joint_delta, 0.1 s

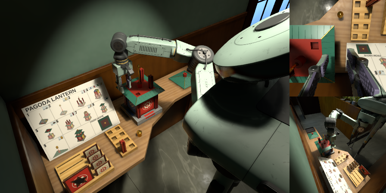R joints 56 110 -77 97 111 -100 52, 715 -32 274, 1 -1 -100, 12 99 -1, 38. Torso joints 604. Base. Camera 56 422 889, 56 -50 -66, -69 -73 -4

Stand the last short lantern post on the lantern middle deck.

R504488494588504536576500 B500500500
